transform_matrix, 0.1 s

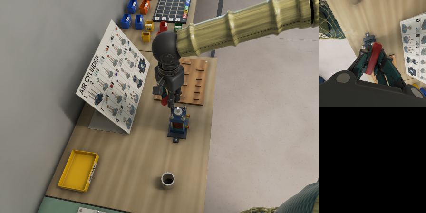R 659 -147 246, 0 -1 -100, 96 -29 0, 16. Base. Camera 403 275 921, 33 -46 -83, -86 -51 -7
matrix: 0.287 0.958 -0.001 0.659 0.958 -0.287 -0.014 -0.147 -0.013 0.003 -1.000 0.246; gripper: 0.016
base: 0.000 0.000 0.000

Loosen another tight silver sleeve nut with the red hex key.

matrix: -0.230 0.973 -0.001 0.659 0.973 0.230 0.006 -0.147 0.006 0.000 -1.000 0.245; gripper: 0.000
